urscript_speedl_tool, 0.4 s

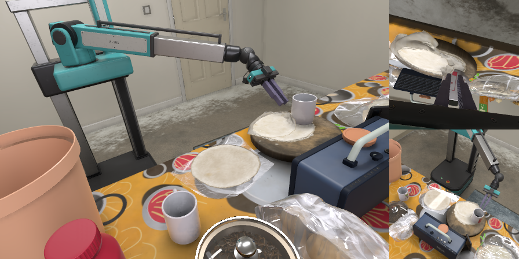R 309 409 866, 39 58 -71, 85 6 52, 16. Camera 1246, -6 50 87, 99 12 0

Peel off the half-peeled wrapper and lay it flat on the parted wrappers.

speedl(in_tool([-0.004, -0.014, -0.042, 0.13, -0.11, -0.45]), a=5)
rq_move(222)
